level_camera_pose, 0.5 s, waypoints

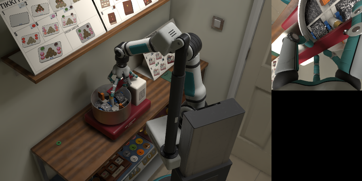R -88 1192 1359, -8 99 7, -77 -11 63, 38, tips 0 -27 133, 110 -36 130, 18 20 133, -16 21 133, -107 -34 135. Base. Camera 2286, 0 68 74, 100 0 0
R478798590492599507423489563038t500500500i500500500m500500500r500500500l500500500 B500500500

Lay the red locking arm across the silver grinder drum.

R478802590492599507423489563023t500517489m499487493r500486493l496499495
